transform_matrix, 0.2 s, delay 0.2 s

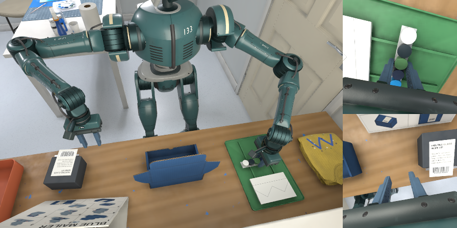R 391 -351 911, 19 1 -98, -1 -100 -1, 40. L 512 311 764, -1 1 -100, -100 -2 1, 28. Base. Camera 820 -127 1576, -61 11 -79, 18 98 0
right matrix: 0.982 -0.006 0.189 0.391 -0.008 -1.000 0.008 -0.351 0.189 -0.009 -0.982 0.911; gripper: 0.040
left matrix: 0.016 -1.000 -0.006 0.512 -1.000 -0.016 0.007 0.311 -0.007 0.006 -1.000 0.764; gripper: 0.028
base: 0.000 0.000 0.000

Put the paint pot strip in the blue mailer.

left matrix: 0.015 -1.000 -0.007 0.512 -1.000 -0.015 0.007 0.311 -0.007 0.007 -1.000 0.788; gripper: 0.013
